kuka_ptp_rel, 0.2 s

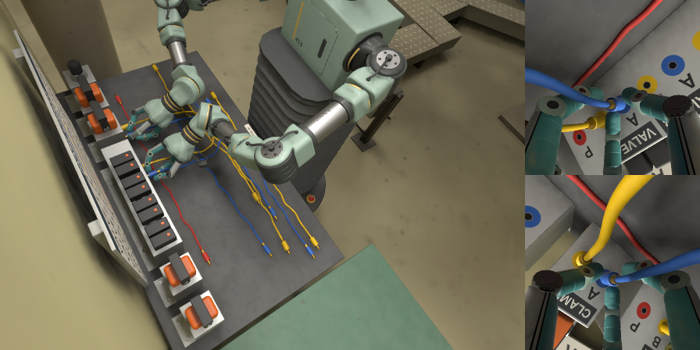R joints 76 27 -108 102 42 -89 25, 633 -128 51, 80 -8 -59, -7 97 -23, 24, tips 0 -20 146, 18 10 146, -18 10 147. L joints 77 13 -109 94 48 -94 30, 631 30 50, 79 7 -61, 7 98 20, 24, tips 0 20 147, 17 -10 147, -18 -10 147. Torso joints 417. Base. Camera 725 536 962, -36 -33 -87, -83 53 15

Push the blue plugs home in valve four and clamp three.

R: PTP_REL {A1 -2.85, A2 0.11, A3 -1.14, A4 -0.17, A5 -9.49, A6 -2.41, A7 3.43}
R: GRIP(23.9)
L: PTP_REL {A1 -1.99, A2 -0.73, A3 -2.52, A4 -0.31, A5 -7.29, A6 -4.20, A7 4.57}
L: GRIP(23.9)
SET_torso({t1 -1.6})
